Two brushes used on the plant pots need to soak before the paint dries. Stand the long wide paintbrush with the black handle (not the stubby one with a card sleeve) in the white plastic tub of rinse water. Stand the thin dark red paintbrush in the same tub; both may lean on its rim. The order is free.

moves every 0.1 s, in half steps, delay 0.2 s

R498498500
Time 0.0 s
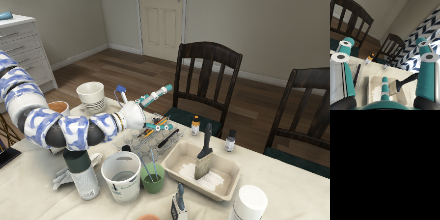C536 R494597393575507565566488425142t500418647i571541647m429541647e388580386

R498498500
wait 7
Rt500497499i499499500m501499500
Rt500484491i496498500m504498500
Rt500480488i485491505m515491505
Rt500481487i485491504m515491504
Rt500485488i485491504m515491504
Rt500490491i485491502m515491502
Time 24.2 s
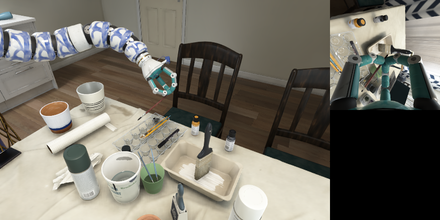C536 R504597414565558450492440420001t500490632i507505632m494505633e392563443

R463458394515530469500
R455468386515528469500
R452472382515528469500
R451474380515528469500
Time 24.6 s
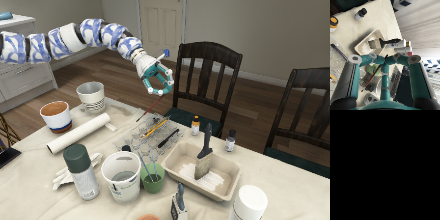C536 R500588397565552444468452418001t500490632i507505632m494505633e388565438

R449476381514528472500
R449478381514528472500e478512462
R449476381514528472500
R449476381514528472500
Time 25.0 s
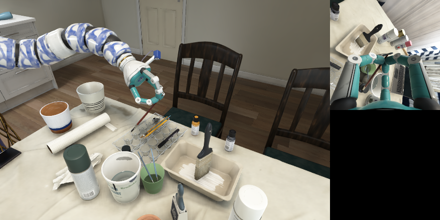C536 R492584376564547439449467421001t500490632i507505632m494505633e382567431

R448478383514528472500
R451484387514526474500
R458504405511522479500
R471526433508516484500
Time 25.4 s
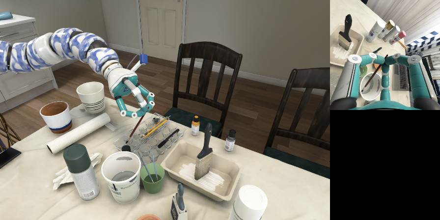C536 R485580358562543434435482427001t500490632i507505632m494505633e380568426

R483532465
R490518486501504496500
hold
hold
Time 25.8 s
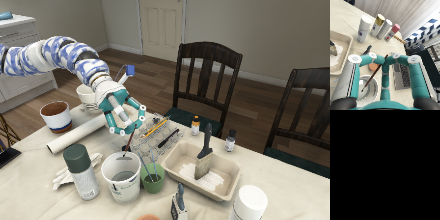C536 R479583344559540430426493433001t500490632i507505632m494505633e379571421

hold
R495528503
R491558504
R485592506
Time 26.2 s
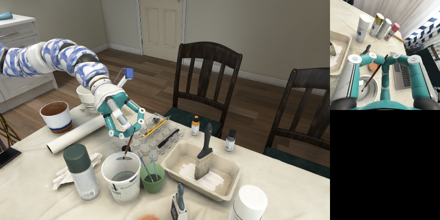C536 R479585344559540430425494434001t500490632i507505632m494505633e378571420

R483606506
R484610508502500500500
R485604508
R485590508502500501500
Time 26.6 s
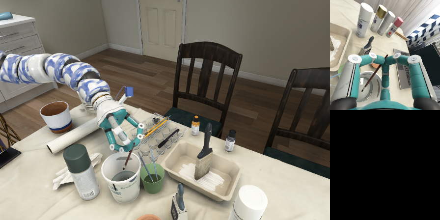C536 R477602345559540429425494434001t500490632i507505632m494505633e373579418

R484570508
R484552512e485516500
R484542512
R490524509
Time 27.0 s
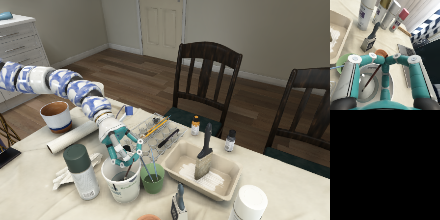C536 R474616346558540429425494434001t500490632i507505632m494505633e369584415

R493510504
hold
hold
hold
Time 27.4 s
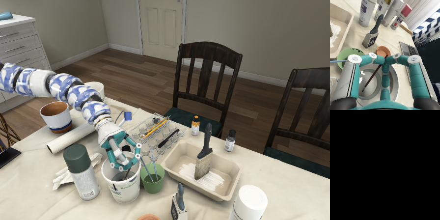C536 R473619347558541430425494434001t500490632i507505632m494505633e368585415

Rt500501499i498498498m502498497
R499498502t500492502i507503500m493503500
Rt500484500i517508500m483509500
Rt500481502i519510501m480510501
Rt500486501
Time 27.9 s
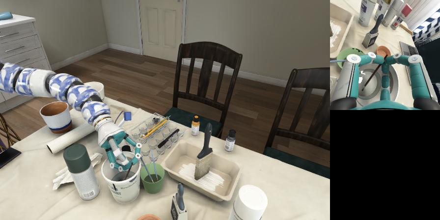C536 R473619347558541430425494434015t500483633i513508632m488508632e368585415

R498498500m492504500
hold
hold
Rt500500499
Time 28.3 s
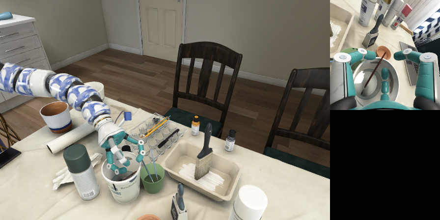C536 R473619347558541430425494434045t500469634i526515633m474515633e368585415

Rt500500498
R494492508
R484478518
R480462528500496500500
R479448532500492500500
R488444528500484502500
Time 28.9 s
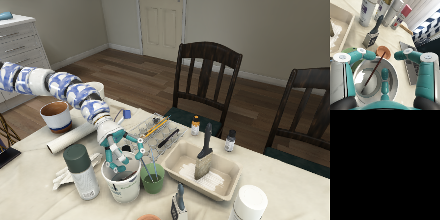C536 R472616349559541430425494434046t500469632i527515633m473515633e366584418

R502440518500474502500
R518438506500466502500
R527444501500462502500e494490467
R535448501500460502500e498504441
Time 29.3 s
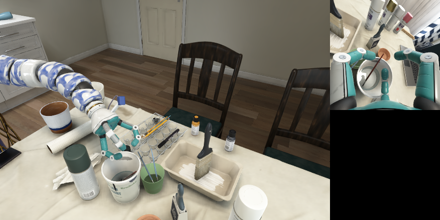C536 R472607353567543439435494424046t500469632i527515633m473515633e363579421

R541464506501458504500e501512421
R548472509501456504500e505520398
R554484511501454504500e509522378
R558492510503454503500e513520361
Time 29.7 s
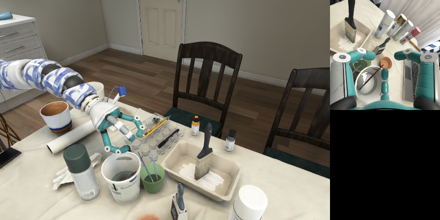C536 R479600353578545457455493411046t500469632i527515633m473515633e363580408

R558498510503454503500e518514349
R558498508503454503500
R558498508503454503500
R558500508503454505500
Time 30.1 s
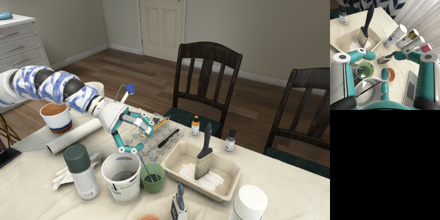C536 R490599355586547479480493402046t500469632i527515633m473515633e366583385

R557498506505454505500
R559496504505454505500
R556500502503454505500
R559496504503454505500
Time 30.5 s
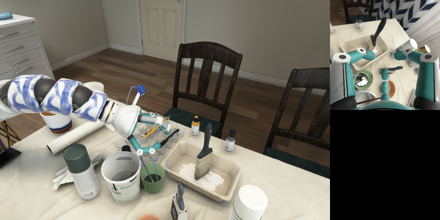C536 R500600358587549504507495400046t500469632i527515633m473515633e374579362

R559496504503456505500
R559496504503456505500
R561496505503456505500
R560492508503456505500e608454454
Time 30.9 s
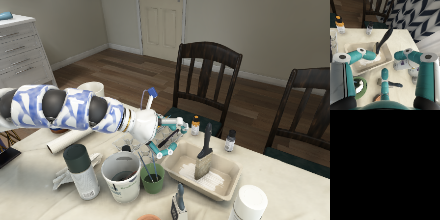C536 R509600358582551524530497405046t500469632i527515633m473515633e383574350

R554494509501460506500e601452460
R543492506501468504500
R524494506499478502500
hold
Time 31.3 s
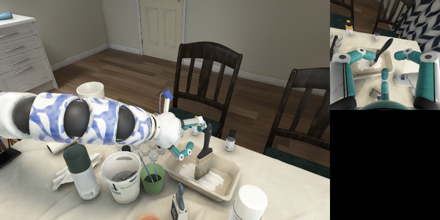C536 R520600360571552547555500417046t500469632i527515633m473515633e404566342

hold
R497500503500500502500
hold
hold
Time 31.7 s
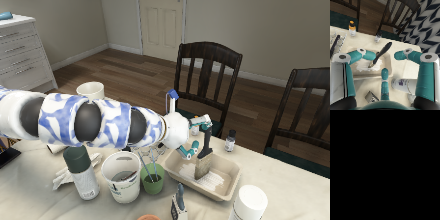C536 R521599361569553550559500419046t500469632i527515633m473515633e408564341

R498498500
R506504507t500504500i495497500m505498500
R520514516
R537526526m505498500
R547532532t500505500i495497500m504497500
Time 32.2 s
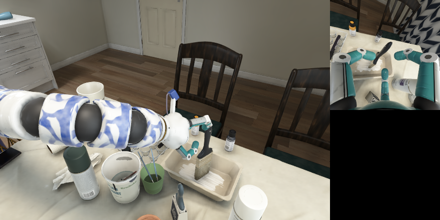C536 R522600361569553550559500419042t500471632i525514633m475515633e409564342

R547530532498502500500t500505500i495498500m504497500
R542530529i495498500m504497500
R530520521t500503500i495497500m505497500
Rt500503500i495497500m505497500
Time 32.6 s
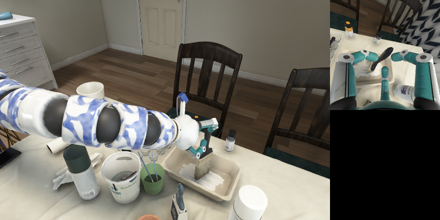C536 R530606366568553551559501419030t500476632i519511633m480511633e418564346

R503502505t500503500i495497500m505497500
R499498502t500504500i495497500m505497500
Rt500504500i495497500m505497500
Rt500499500i495497500m505497500
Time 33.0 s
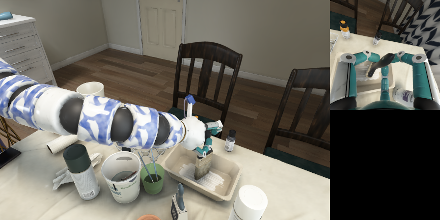C536 R533608368568553550559500419020t500479632i514508633m485509633e420563348

Rt500500499i499499499m501499499
Rt500503498i497498497m503497497
Rt500507497i495497495m505496495
Rt500508496i494495494m507495494
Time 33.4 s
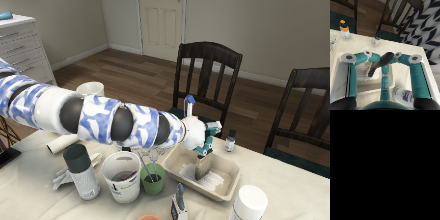C536 R533608368569553550558500419014t500480633i510506633m489507633e420563348

Ri495495495m506495495
Rt500507497i495495496m505494496
Rm503494497
hold
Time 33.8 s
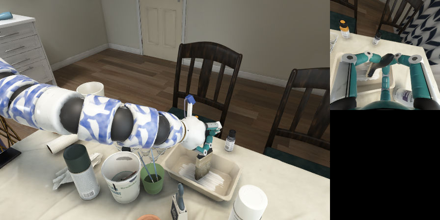C536 R533608368569553550558500419009t500482632i508506631m492507631e420563348

R498494500
R498482500e502484500
R498464500
R498450500i497494496m502493497
R497466503e501460496
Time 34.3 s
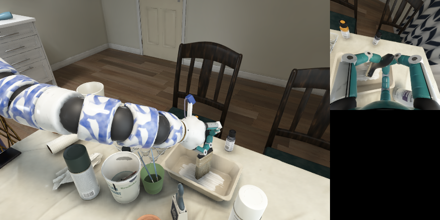C536 R533608368568554549558500419009t500482632i507506631m492507631e420563348

Re503466495
R499492502e503468497
Re503468497
Re504470499
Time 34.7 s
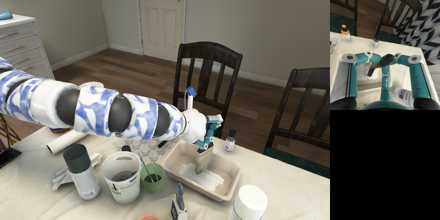C536 R533602368568554549558500419009t500482632i507505631m492506631e420561348

Rt500507495i497494497e504472501
Re506482507
Rm501493498e507492511
R501482498
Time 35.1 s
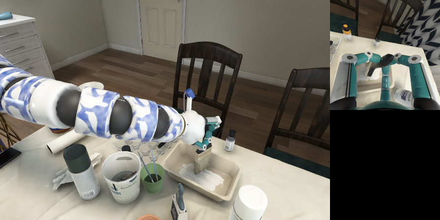C536 R533604368568553550559501419009t500482632i507505631m492506631e419557346

Re506508515
Re504510516
Rt500508496i498494497e504512516
Re504512516
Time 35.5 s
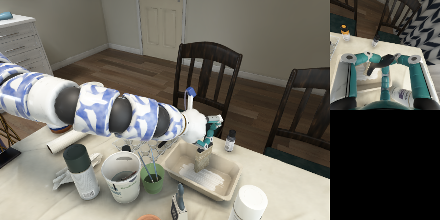C536 R533602367569553550558500419009t500482632i507505631m492506632e420555346

Re504512516
R496496501
Re504512516
R498494500e503512514
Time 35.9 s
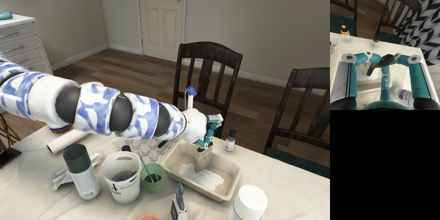C536 R533602368569553550558500419009t500482632i507505632m492506632e420555346

R496496501
hold
hold
R498492500
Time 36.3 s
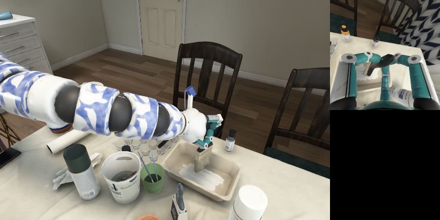C536 R533602368569553549558500419009t500482632i507505632m492506632e419555346

R499482502e502484501
R499464502e502466501
R499446502e502446501
R496432501e502436500
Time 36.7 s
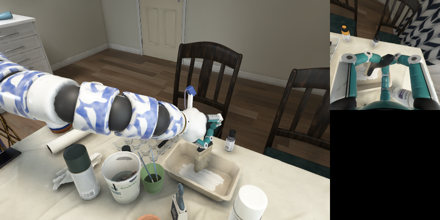C536 R533600368569553549558500419009t500482632i507505632m492506632e419553346

R496422501e500430498
R496428501e501434498
R499434502e502438501
R499438502e504442501
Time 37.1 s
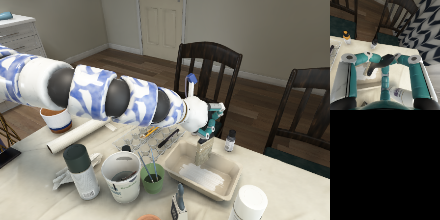C536 R533589368569553549558500419009t500482632i507505632m492506632e419541346

R499442502e502446501
R498452500e502454501
R498470500e505464505
hold
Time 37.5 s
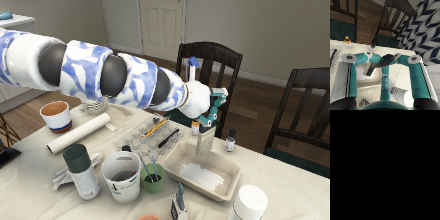C536 R533579368569553549558500419009t500482632i507505632m492506632e419532346

hold
R496498501
hold
hold
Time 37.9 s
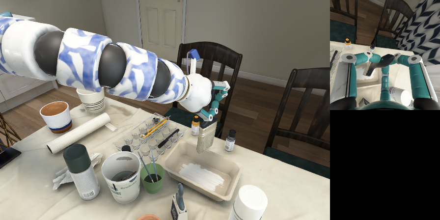C536 R533577368569553550559500419009t500482632i507505632m492506632e420530346

R483480498500508500500
R472464495500516500500
R459450494500520500500
R451448494500524498500
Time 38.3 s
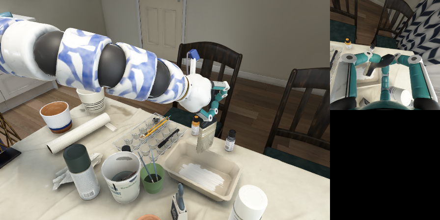C536 R532576367570554548556500417009t500482632i507505632m492506632e416529345

R446450489500528498500
R439458488502530500500
R434462490502532500500e416500461
R431470488502532500500t500509495i499494497m500494498e419502467
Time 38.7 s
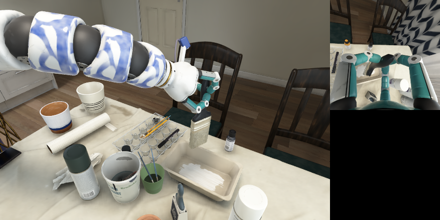C536 R525568365576554536544499410009t500481632i507505632m492506632e403524338

R429474487501534498500e421508474
R424476486501536496500e417506480
R420492487501534498500e421522491
R424496486501532498500e427546506
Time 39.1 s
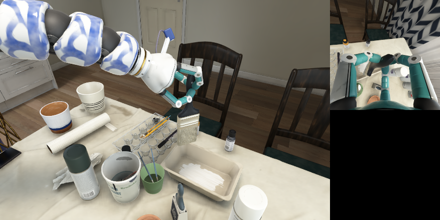C536 R514563363581554521525499403009t500482632i507505632m491506632e390522333

R428494483502534500500e432552517
R425492482502536500500e435552527
R420494479502538500500e432550534
R414496476502542500500e432548542
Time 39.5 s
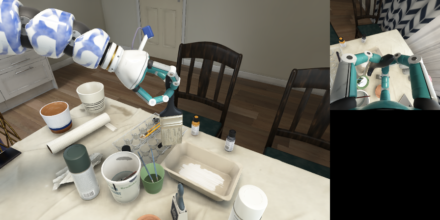C536 R503564360584554506508499400009t500482632i508505632m491506632e380528334

R409498475500544500500e434546550
R408494478500546498500e440542556
R409494475500546500500e444538557
R407496476500548500500e450532556
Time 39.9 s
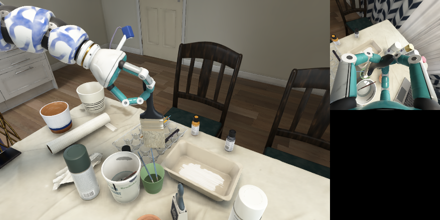C536 R488563357584553487485500401009t500482632i508505632m491506632e368537341

R409496473500548500500
R414500476500546500500e462534561
R427518479500538500500e465544565
R447530485498528500500e471546559
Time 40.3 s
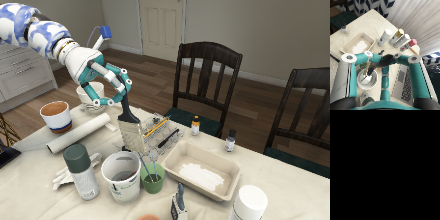C536 R471563352577553464457501410009t500482632i508505632m491506632e357544353

R469526491
R484514496499508502500
R494504500500504502500
hold
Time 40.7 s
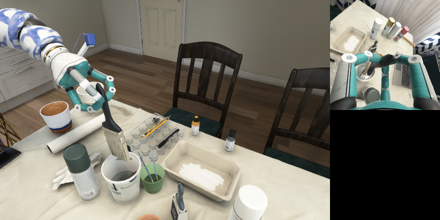C536 R462567349571553453444501417009t500482632i508505632m491506632e353549360

hold
hold
hold
R500498502
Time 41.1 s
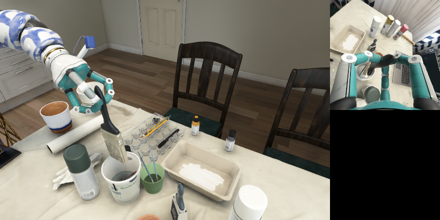C536 R462568349570553452443500418009t500482632i508505632m491506632e353550361

hold
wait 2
R496528499e484524520
R493558496e472540530
R491588496e468548529
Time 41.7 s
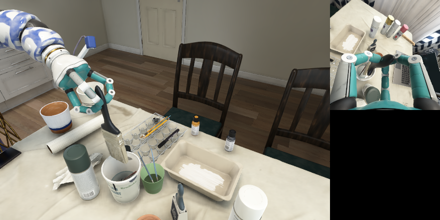C536 R462568349570553452443500418009t500482632i508505632m491506632e354550361

R491600496e471544517
R494602501e477542514
R496602499e479548530
R498596500e481550546
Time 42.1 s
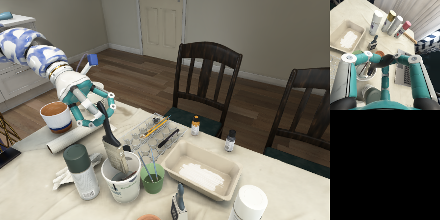C536 R461582348570553452443500418009t500482632i508505632m491506632e349558366

R497590503
R497572505
R497556505
R496544501
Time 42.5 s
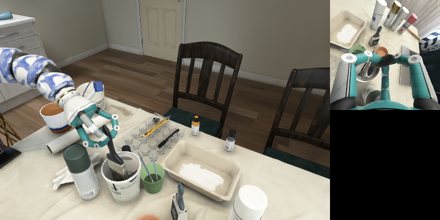C536 R461598348569553451443500418009t500482632i508505632m491506632e346566373

R496536501
R499524502
hold
hold
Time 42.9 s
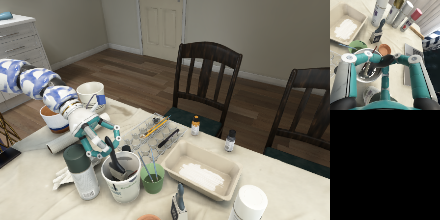C536 R461606348569553451443500418009t500482632i508505632m491506632e346568375

hold
hold
Rt500506496i498496498m501496498
Rt500502499i499498500m500498500
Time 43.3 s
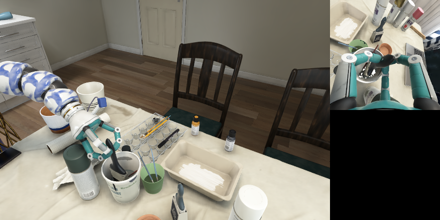C536 R461607348569553452443500418009t500482632i508505632m491506632e346569375

Rt500499500i501500500m499501500
Rt500497500i503501500m497502500
Rt500495500i505502499m495503500
Rt500486502i518510500m482509500
